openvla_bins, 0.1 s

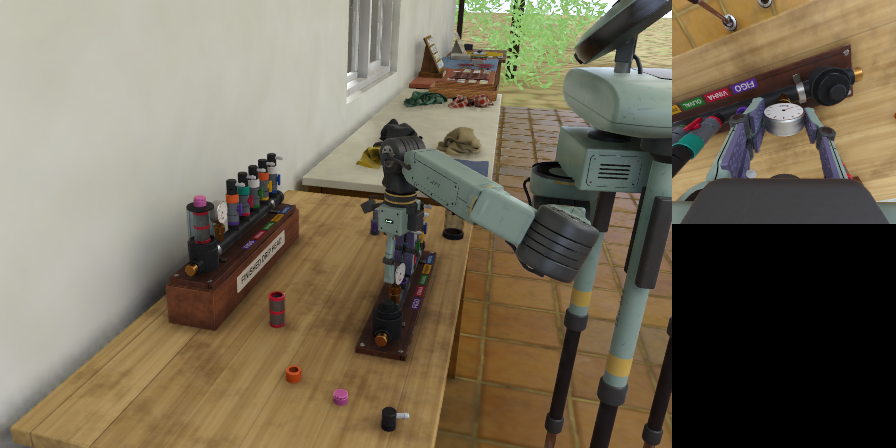R 125 95 1227, -1 93 36, -55 29 -78, 49. Base. Camera 1459, 2 -93 -36

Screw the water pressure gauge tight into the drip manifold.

128 127 128 127 168 144 81 128 128 128
